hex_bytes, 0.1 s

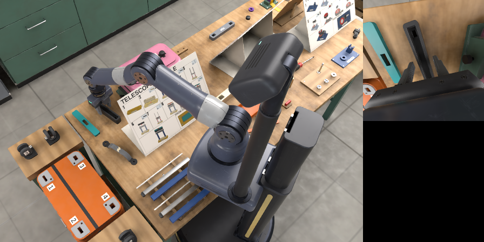R -373 1330 941, 0 100 -1, 63 1 78, 50. Base. Camera 2189, 0 84 55, 100 0 0

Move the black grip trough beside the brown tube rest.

7FA8088438008008008BB800800800
